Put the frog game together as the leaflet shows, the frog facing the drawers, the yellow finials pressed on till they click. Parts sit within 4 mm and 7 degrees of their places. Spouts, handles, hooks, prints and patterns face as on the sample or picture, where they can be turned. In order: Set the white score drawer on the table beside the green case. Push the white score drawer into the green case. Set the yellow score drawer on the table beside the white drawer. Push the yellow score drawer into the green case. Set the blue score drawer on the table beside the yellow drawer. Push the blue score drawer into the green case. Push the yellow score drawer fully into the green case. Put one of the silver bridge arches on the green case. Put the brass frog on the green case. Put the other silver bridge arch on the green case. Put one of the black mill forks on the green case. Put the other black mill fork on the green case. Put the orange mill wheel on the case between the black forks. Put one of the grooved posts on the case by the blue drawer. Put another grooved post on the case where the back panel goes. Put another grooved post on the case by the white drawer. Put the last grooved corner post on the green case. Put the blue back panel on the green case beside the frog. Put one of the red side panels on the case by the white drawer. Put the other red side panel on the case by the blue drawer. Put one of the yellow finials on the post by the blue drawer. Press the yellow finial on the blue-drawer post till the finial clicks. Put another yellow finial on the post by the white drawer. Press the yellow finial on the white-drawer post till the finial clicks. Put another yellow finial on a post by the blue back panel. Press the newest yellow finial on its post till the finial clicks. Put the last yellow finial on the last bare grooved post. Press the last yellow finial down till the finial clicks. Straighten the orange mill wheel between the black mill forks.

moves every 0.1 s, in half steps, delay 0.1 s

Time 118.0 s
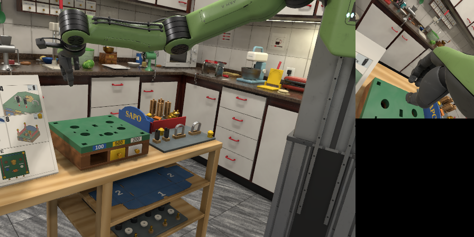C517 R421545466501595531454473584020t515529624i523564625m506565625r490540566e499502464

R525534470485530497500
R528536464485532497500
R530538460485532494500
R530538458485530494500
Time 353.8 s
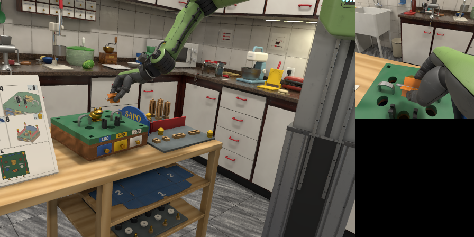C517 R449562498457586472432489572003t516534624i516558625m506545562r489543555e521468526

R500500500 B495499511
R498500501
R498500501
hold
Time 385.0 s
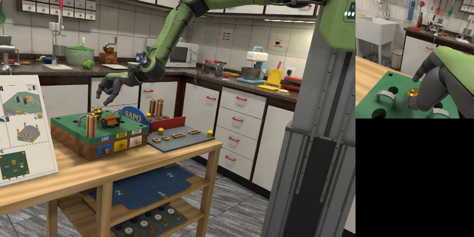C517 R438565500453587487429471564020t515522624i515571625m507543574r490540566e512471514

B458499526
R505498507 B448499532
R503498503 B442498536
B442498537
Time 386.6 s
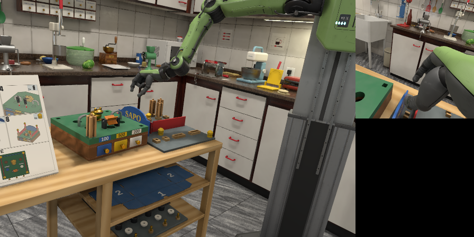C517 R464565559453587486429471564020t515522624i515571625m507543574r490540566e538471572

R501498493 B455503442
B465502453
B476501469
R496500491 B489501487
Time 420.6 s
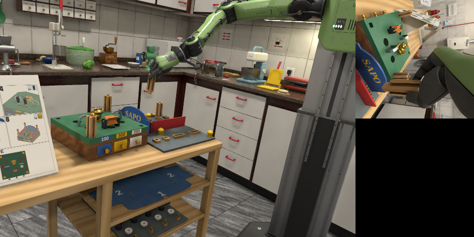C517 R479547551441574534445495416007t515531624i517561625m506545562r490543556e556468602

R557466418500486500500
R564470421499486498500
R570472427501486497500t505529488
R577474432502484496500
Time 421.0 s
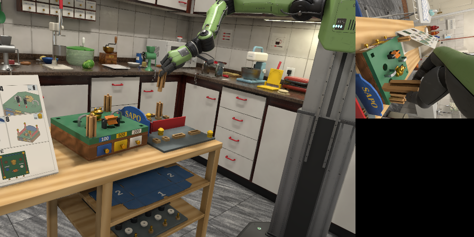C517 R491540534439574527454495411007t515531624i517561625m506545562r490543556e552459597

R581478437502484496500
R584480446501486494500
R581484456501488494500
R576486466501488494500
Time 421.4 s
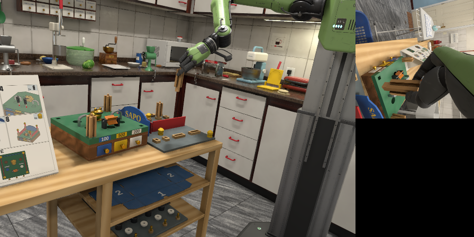C517 R509536520438575522464497407007t516531624i517561625m506545562r490543556e548449589

R567490474502490496500
R555490482502492496500
R531496490
R510500496
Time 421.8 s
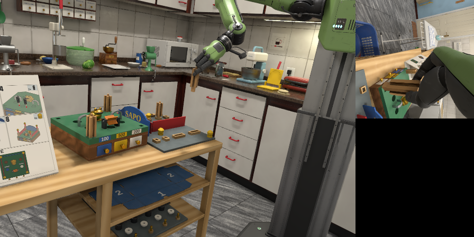C517 R522533515439577518471500404007t516531624i517561625m506545562r490543556e545443581

hold
R500500500
B501500501
B508500508
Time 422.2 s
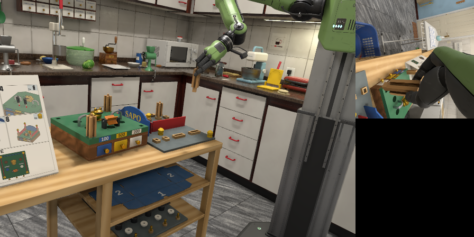C517 R523533515439577519471500404007t516531624i517561625m506545562r490543556e545442580

B521500522
B536501538
R493506485 B548502551
B556503558
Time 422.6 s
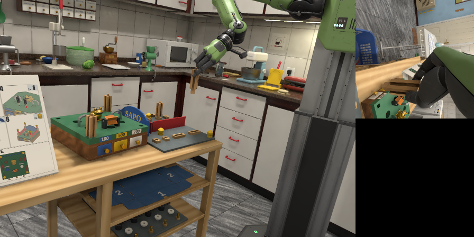C517 R519533496437577513478499402007t516531624i517561625m506545562r490543556e538443567

B559503559
B557503557
B550503550
B539502539
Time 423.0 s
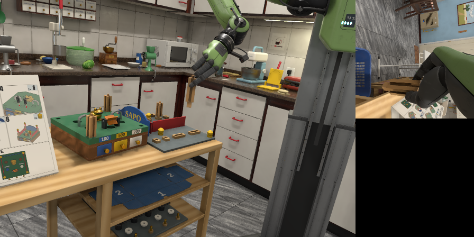C517 R515534448436577503496500400007t516531624i517561625m506545562r490543556e522442521

B525501524
R502496508 B511501509
R502494514 B504500495
B506500482
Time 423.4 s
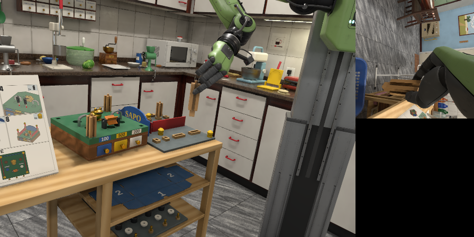C517 R516534430436577499502500400007t516531624i517561625m506545562r490543556e517441498

R501498504 B512500469
B518500458
R495504491 B523499448
R497502499 B526499439
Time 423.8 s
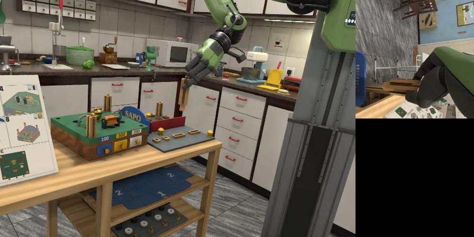C517 R508533439436577505492500400007t516531624i517561625m506545562r490543556e516442506

B529499432
B531498426
B533498421
B533498421
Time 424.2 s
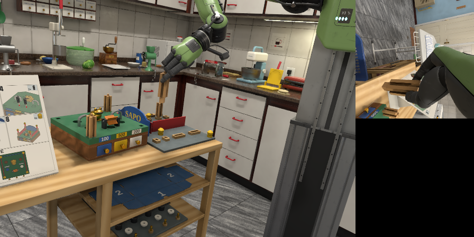C517 R493533459439577518471499404007t516531624i517561625m506545562r490543556e515443522

B533498422
R501500502 B532498423
B530498429
B527498435
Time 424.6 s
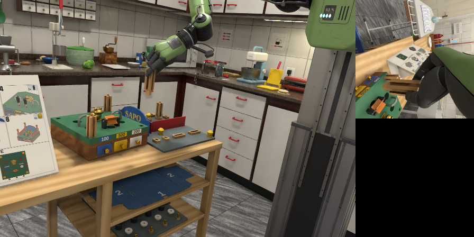C517 R481533481444577531451500413007t516531624i517561625m506545562r490543556e517443539

B523498444
B519499454
R501498498 B515499467
B510499478
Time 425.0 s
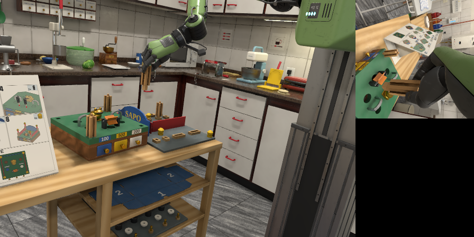C517 R476533499450577540437500422007t516531624i517561625m506545562r490543556e522444552

B505499490
R501498498
hold
hold
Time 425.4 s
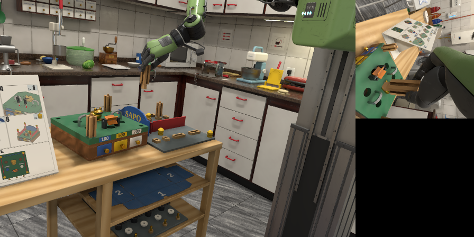C517 R475533502451577541435500424007t516531624i517561625m506545562r490543556e522443554

hold
hold
R497514508498498496500 B500500500
R495528518495496494500
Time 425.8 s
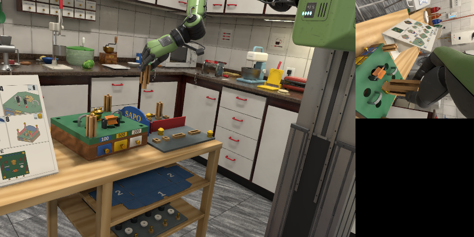C517 R475534502451577541435500424007t516531624i517561625m506545562r490543556e522443553

R496526524494496498500
R501518520495498504500
R503514517498500506500
R505514511500500507500t505530488i505471487
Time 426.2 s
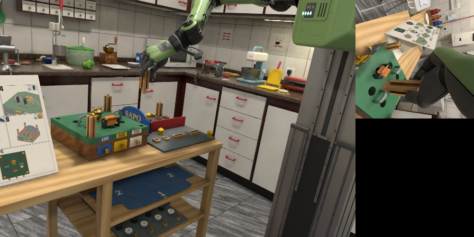C517 R475539507451579537437497422007t516531624i517561625m506545562r490543556e532456564

R504518505502502508500
R505522503503502507500
R505526503504502505500
R504530498504502505500
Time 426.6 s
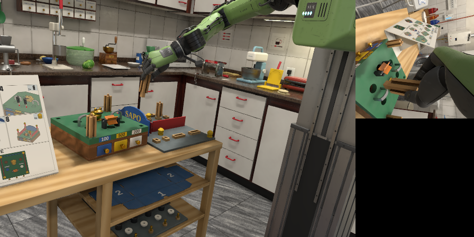C517 R476543508447576539436495423007t519531624i515561625m506545562r490543556e547478570

R503538492503502502500
R502546489504500501500
R501560491504500498500t501529488
R499570494502500497500
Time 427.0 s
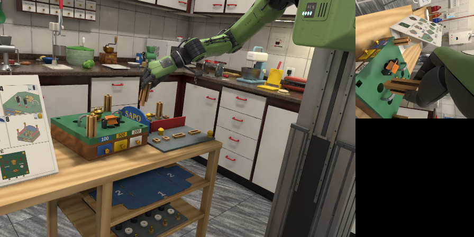C517 R476552507447574541436497424007t519531624i515561625m506545562r490543556e559500565

R497568498501500496500
R497558498
R498546499499500497500
R500536500
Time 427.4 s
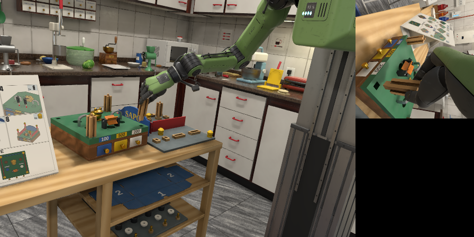C517 R476566507450576542435499424007t518531624i515561625m506545562r490543556e567516556

R500520500
R500506500500500500500
hold
hold
R506500499507494500500
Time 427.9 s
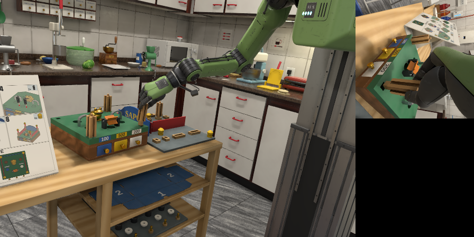C517 R476570507450576542436500424007t518531624i515561625m506545562r490543556e569519553

R510502500512490501500t501529488i506470486
R508502498
hold
hold
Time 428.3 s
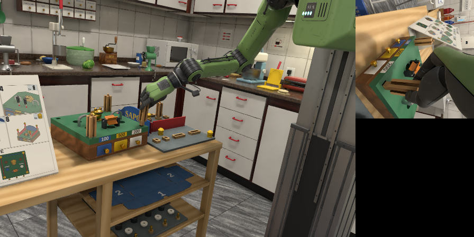C517 R477570507448574543439504421007t517531624i515561625m506545562r490543556e570519553

hold
hold
R502502501497500501500
R502504501
R500506500
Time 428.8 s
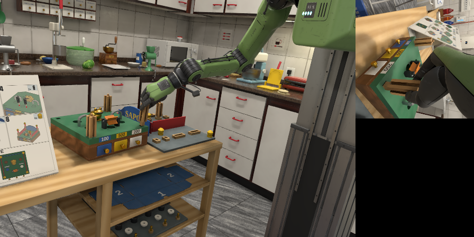C517 R477570507448574542439503421007t517531624i515561625m506545562r490543556e570519553

R498506499
R500506500
hold
R501506503
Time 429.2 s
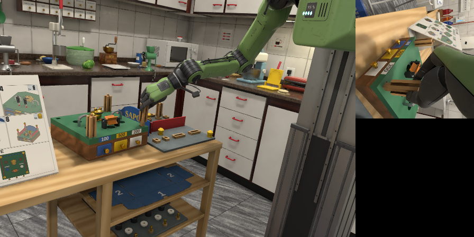C517 R477571506448574542439502421007t515531624i515561625m506545562r490543556e570519553

hold
hold
R499502504496504499500
R501496506491506499500
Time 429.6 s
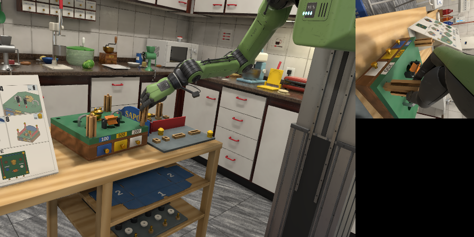C517 R477571506448575542439502421007t515531624i515561625m506545562r490543556e570520553

R499496504
R497496501500502500500
R497496498500502500500
R499498497
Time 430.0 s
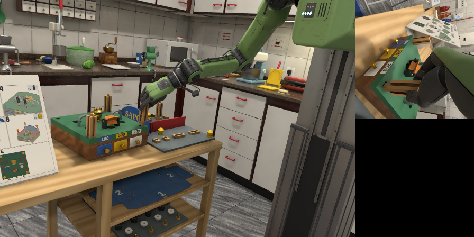C517 R477570507450576541437500423007t515531624i515561625m506545562r490543556e569518554

hold
hold
hold
R501502498
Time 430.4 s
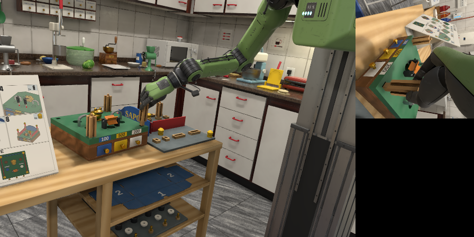C517 R477570507450576541437499423007t515531624i515561625m506545562r490543556e569518554

R501504498
R500506500
R500506500
R500508500
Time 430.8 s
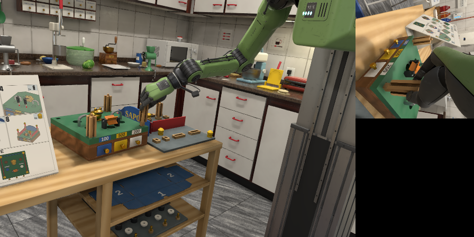C517 R477571507450576541437499423007t515531624i515561625m506545562r490543556e570519553

hold
hold
hold
R499502504497504498500
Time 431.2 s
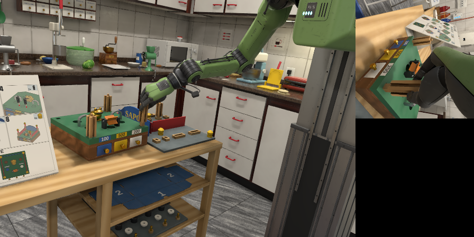C517 R476571506449576540437499422006t514531624i515561625m506545562r490543556e570519553

R499498504494506498500
R499496502
hold
R498498499
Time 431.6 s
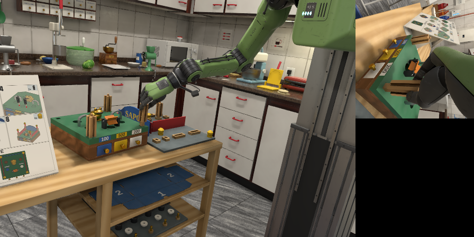C517 R476571507451578540435498424007t515531624i515561625m506545562r490543556e569518554

hold
hold
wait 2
R500500500502498501500
R501502498
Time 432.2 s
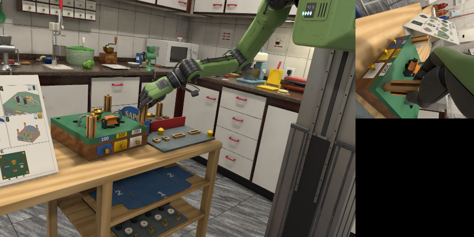C517 R476571507451577540435498424007t515531624i515561625m506545562r490543556e569518554

R501504498
R500506500500500500500
R500506500
R500504500
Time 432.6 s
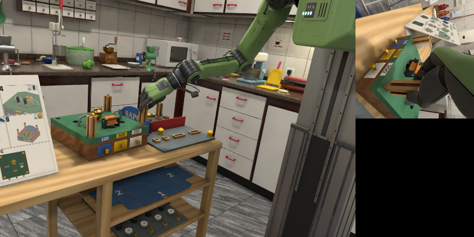C517 R476571507450577540436498424007t515531624i515561625m506545562r490543556e569519553

hold
hold
R498506503
R497510505500502500500
R497516508501502498500
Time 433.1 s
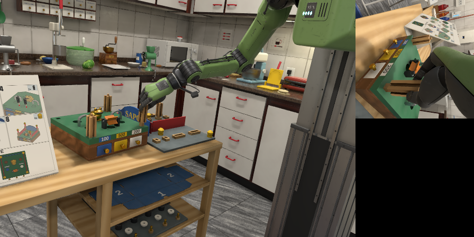C517 R476572507450577540436498424006t514531624i515561625m506545562r490543556e569519553

R498522506
R500524507499502497500
R500526507
R500528507
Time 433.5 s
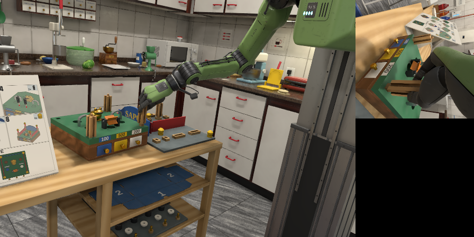C517 R476573507450577540435497424006t513532624i515561625m506545562r490543556e570520552

R499528509502502497500t508528489i506470486
R500528510
R502528511t507528489
hold
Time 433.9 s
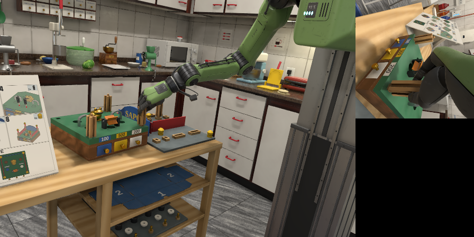C517 R475575507450577540435498424006t511532623i515561625m506545562r490543556e570521550

R502522511502502497500
hold
hold
R502518508501506496500
R502518508500510493500
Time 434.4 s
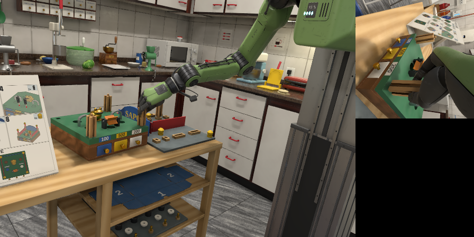C517 R475576507451577540435498424006t511532623i515561625m506545562r490543556e570522550

R502526511
R503534514502504494500
R502534516
R502532516
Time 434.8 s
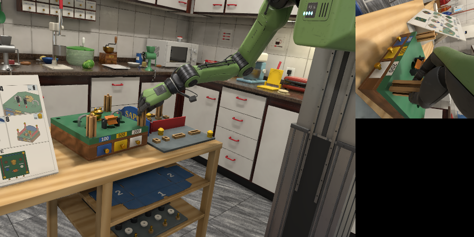C517 R475577507454579541432499426006t510532623i515561625m506545562r490543556e570523549

R502532516503502495500
hold
hold
hold
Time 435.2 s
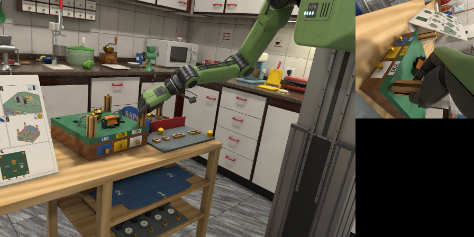C517 R475578507454578541432499426006t510532623i515561625m506545562r490543556e570523548

R502510508501498498500t504514496i503484495
R503496499501492503500t500499500i500499500
R501496498501492503500t500498500i500501500
R503496499t499498500i499502500
Rt499498499i500503499
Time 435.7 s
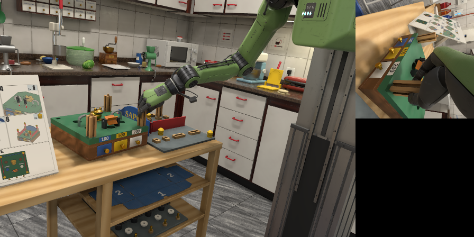C517 R475577507451578540435498424009t511530624i515563626m506545562r490543556e571522550

Rt501493500i500507499m500500502r500499502
Rt503493501i500508499m500499507r500499505
Ri500505500m500498508r500499505
R500498500t503497501i500503500m500499507r500499505
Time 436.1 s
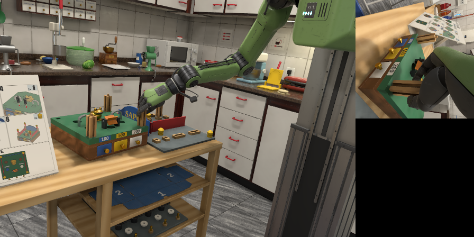C517 R476577507451578540435498424018t512524624i515571625m506544565r490542558e571522550

R501480498499500502500i500501500m500500505r500499505
R501460498r500499504
R500444500501502503500r500499503
R499436504498504503500m500500501
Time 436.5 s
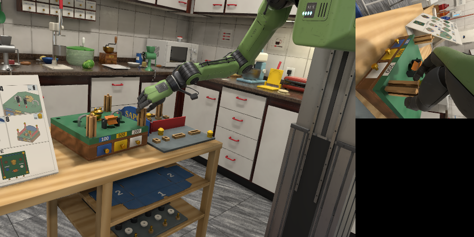C517 R476572507450577539435498424022t514521625i515573625m506543573r490541564e570519553

R498450513490510500500i500499500
R497470522482518498500
R494488530479522495500
R494498534477524494500
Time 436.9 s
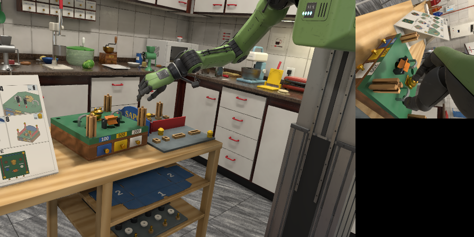C517 R476562509453580538430492429022t514521625i515573625m506543574r490540566e564509561

R494504534476524493500
R495506533476524493500
R495506535477524494500
R495504535478524493500
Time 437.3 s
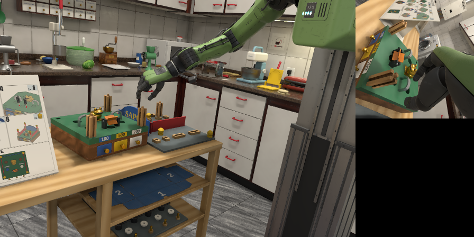C517 R475563517463588530418485445022t514521625i515573625m506543574r490540566e560498567

R495504535478524493500
R496504538478526493500
R496506538478526493500
R494504537480526494500
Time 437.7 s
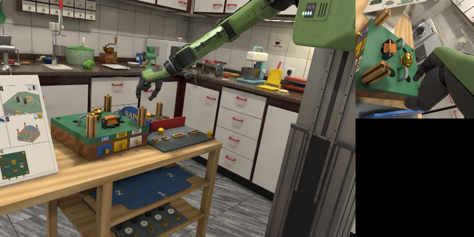C517 R474564524473594521409482464022t514521625i515573625m506543574r490540566e555488570

R495504540480528494500
R495504540480528494500
R495504540482530495500
R494504542482530495500
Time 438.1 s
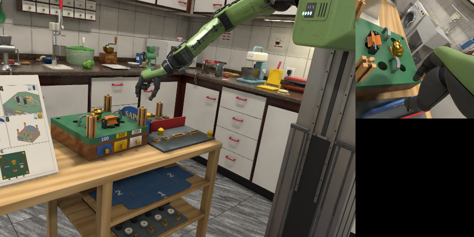C517 R473565532481598511403483486022t514521625i515573625m506543574r490540566e550478571

R494504542483530496500
R494504542482532498500
R494504542482530498500
R495506540483528496500
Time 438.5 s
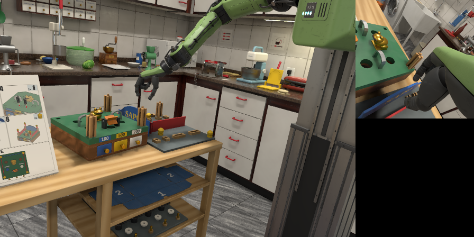C517 R472566541485599501402485511022t514521625i515573625m506543574r490540566e545471571

R494506537481528497500
R492508536478526497500
R493506539479526498500
R494504544481530499500
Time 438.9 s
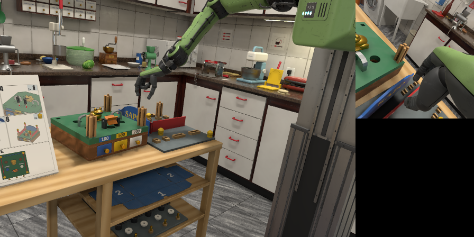C517 R470568549487599489406491532022t514521625i515573625m506543574r490540566e541466569

R493502546485530504500
R494502544487528508500
R494502542488524507500
R494500542487522505500
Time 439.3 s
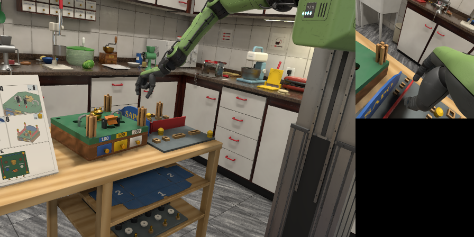C517 R468568558481596481415494553022t514521625i515573625m506543574r490540566e542467570

R492500543482520505500
R491502545475518505500
R492504548473518508500
R492504548476520510500
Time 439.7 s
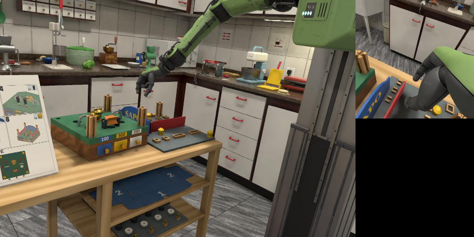C517 R466569567474592471424500566022t514521625i515573625m506543574r490540566e545470571

R492506543480520511500
R494506537483520510500
R494506530486518510500
R496506524490514510500
